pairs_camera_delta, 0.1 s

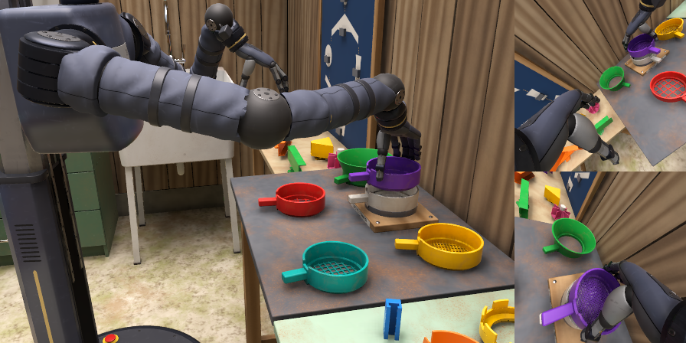R 304 -8 1065, 3 93 36, 58 -31 75, 96, tips 14 -18 120, 22 110 122, 4 109 124, -13 106 122, -28 102 104. L 12 -208 1252, 3 93 37, -100 4 -2, 96, tips 15 12 123, 21 -106 124, 4 -106 125, -13 -107 122, -28 -104 102. Base. Camera 503, -3 -93 -37

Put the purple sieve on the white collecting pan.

R: position x=+0 y=+3 z=+1 rotation rx=-0.1 ry=+0.1 rz=-0.1 thumb thumb_x=-3 thumb_y=+9 thumb_z=+2 index index_x=-1 index_y=-13 index_z=+4 middle middle_x=+1 middle_y=-13 middle_z=+2 ring ring_x=+1 ring_y=-7 ring_z=+2 little little_x=-1 little_y=+1 little_z=-1 | L: position x=+0 y=+0 z=+0 | base forward=+0 left=+0 turn_left=+0.0
